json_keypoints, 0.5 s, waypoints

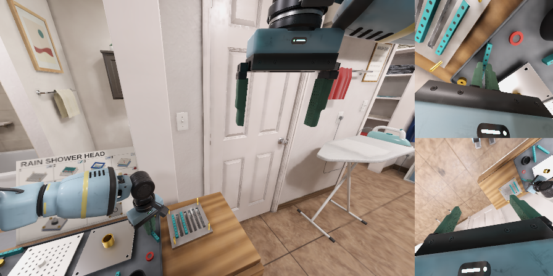R 419 -106 487, 0 0 -100, 0 100 0, 110. L 537 231 28, 0 0 -100, -80 60 0, 8. Base. Camera 182 3 542, 93 3 -36, 3 -100 0
{"right": {"points": [418.3, -106.6, 606.9, 418.6, -171.3, 486.8, 418.5, -41.3, 487.1]}, "left": {"points": [537.1, 230.3, 148.1, 525.4, 238.9, 28.2, 547.7, 222.2, 28.0]}, "base": [0.0, 0.0, 0.000]}

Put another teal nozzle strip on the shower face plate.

{"left": {"points": [548.0, 201.2, 182.1, 540.3, 208.2, 62.2, 555.1, 194.7, 62.1]}}
